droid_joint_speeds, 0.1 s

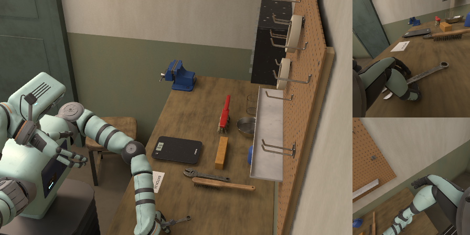R joints 129 91 -43 118 -121 129 -87, 320 -209 560, 53 68 -50, 67 -70 -24, 81, tips 13 -10 103, 18 89 104, 3 90 105. L joints 93 3 -102 56 138 -141 -99, 494 45 -1, 44 32 -84, 55 -83 -4, 18, tips 14 -18 90, 14 -61 92, 5 -37 62. Torso joints 259. Camera 752 -925 1209, -18 80 -57, 98 22 0

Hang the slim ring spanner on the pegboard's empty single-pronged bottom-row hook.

[0.00, 0.00, 0.00, 0.00, 0.00, 0.00, 0.00, 0.00, 0.000, 0.000, 0.000, 0.000, 0.000, 0.000, 0.000, 0.000, 0.000, 0.00, -0.01, 0.00, -0.01, 0.01, 0.00, 0.00, 0.78, 0.004, -0.018, 0.002, 0.006, 0.020, 0.000, 0.000, 0.000, 0.000, 0.000]
